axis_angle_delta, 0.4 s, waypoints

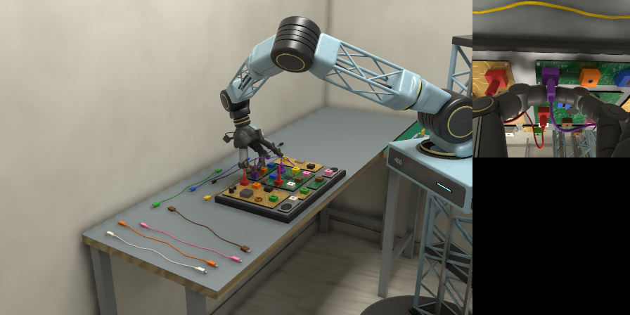R 494 -437 59, -21 22 -95, -79 -61 4, 3, tips 0 -15 157, 30 126 155, 0 11 159, -30 126 155. Base. Camera 1036 1105 739, -27 -89 -36, -95 30 -3

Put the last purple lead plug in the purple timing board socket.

position: -0.1 0.1 -1.2; rotation: 0.26 0.96 -0.13 0.2; gripper: 0.0; thumb: 0.0 2.1 -1.4; index: 0.0 0.0 0.0; middle: 0.0 -3.3 -2.6; ring: 0.0 0.0 0.0
base: 0.0 0.0 0.0
